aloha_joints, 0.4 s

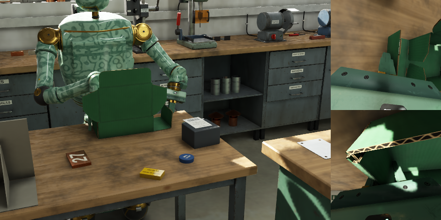R joints 50 16 -51 101 66 -134 -77, 540 -116 25, 39 -18 -90, 9 98 -15, 36. L joints 35 34 -21 106 78 -100 -126, 554 228 39, 40 -32 -86, -16 -95 27, 0. Torso joints 256. Base. Camera 2154 -379 644, -89 32 -32, 35 94 -2
[0.612, 0.591, -0.366, 1.851, 1.364, -1.743, -2.198, 0.00, 0.879, 0.274, -0.898, 1.758, 1.151, -2.347, -1.346, 0.33, 0.256, 0.000, 0.000, 0.000]

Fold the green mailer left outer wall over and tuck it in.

[0.696, 0.563, -0.393, 1.876, 1.481, -1.789, -2.126, 0.00, 0.872, 0.280, -0.931, 1.747, 1.071, -2.288, -1.351, 0.33, 0.256, 0.000, 0.000, 0.000]
